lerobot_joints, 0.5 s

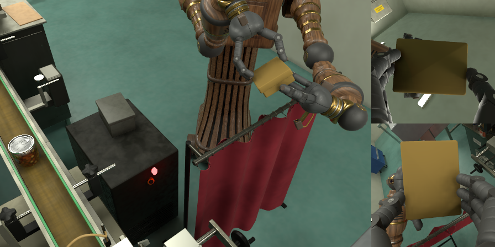R joints 73 -20 80 13 -104 109, 720 42 652, 60 52 -61, 29 -85 -45, 77, tips 0 -51 145, 23 42 146, 0 43 146, -23 50 146. L joints 74 5 27 -64 91 -10, 756 84 630, -2 -92 40, 93 13 36, 105, tips 0 59 146, 23 -55 148, 0 -64 147, -23 -87 141. Torso joints 659. Camera 1470 -81 1171, -70 -7 -71, -12 99 2
{"right_j1.pos": 72.9, "right_j2.pos": -20.4, "right_j3.pos": 79.8, "right_j4.pos": 13.5, "right_j5.pos": -103.7, "right_j6.pos": 109.3, "right_grip.pos": 61, "right_thumb_x.pos": 0.0, "right_thumb_y.pos": -51.1, "right_thumb_z.pos": 144.7, "right_index_x.pos": 23.0, "right_index_y.pos": 41.7, "right_index_z.pos": 146.5, "right_middle_x.pos": 0.0, "right_middle_y.pos": 43.4, "right_middle_z.pos": 146.3, "right_ring_x.pos": -23.0, "right_ring_y.pos": 49.8, "right_ring_z.pos": 146.2, "left_j1.pos": 73.8, "left_j2.pos": 5.2, "left_j3.pos": 27.5, "left_j4.pos": -64.5, "left_j5.pos": 91.1, "left_j6.pos": -10.1, "left_grip.pos": 83, "left_thumb_x.pos": 0.0, "left_thumb_y.pos": 58.6, "left_thumb_z.pos": 146.5, "left_index_x.pos": 23.0, "left_index_y.pos": -55.2, "left_index_z.pos": 147.7, "left_middle_x.pos": 0.0, "left_middle_y.pos": -63.6, "left_middle_z.pos": 146.6, "left_ring_x.pos": -23.0, "left_ring_y.pos": -86.8, "left_ring_z.pos": 141.5, "t1.pos": 658.9}

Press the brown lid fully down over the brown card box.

{"right_j1.pos": 71.3, "right_j2.pos": -21.5, "right_j3.pos": 81.1, "right_j4.pos": 11.6, "right_j5.pos": -102.2, "right_j6.pos": 109.0, "right_grip.pos": 49, "right_thumb_x.pos": 0.0, "right_thumb_y.pos": -40.4, "right_thumb_z.pos": 144.7, "right_index_x.pos": 23.0, "right_index_y.pos": 41.3, "right_index_z.pos": 146.5, "right_middle_x.pos": 0.0, "right_middle_y.pos": 41.5, "right_middle_z.pos": 146.3, "right_ring_x.pos": -23.0, "right_ring_y.pos": 37.9, "right_ring_z.pos": 145.7, "left_j1.pos": 73.7, "left_j2.pos": 5.2, "left_j3.pos": 27.6, "left_j4.pos": -64.5, "left_j5.pos": 91.1, "left_j6.pos": -10.1, "left_grip.pos": 71, "left_thumb_x.pos": 0.0, "left_thumb_y.pos": 45.3, "left_thumb_z.pos": 147.9, "left_index_x.pos": 23.0, "left_index_y.pos": -52.5, "left_index_z.pos": 148.2, "left_middle_x.pos": 0.0, "left_middle_y.pos": -45.7, "left_middle_z.pos": 148.7, "left_ring_x.pos": -23.0, "left_ring_y.pos": -88.8, "left_ring_z.pos": 140.0, "t1.pos": 658.9}
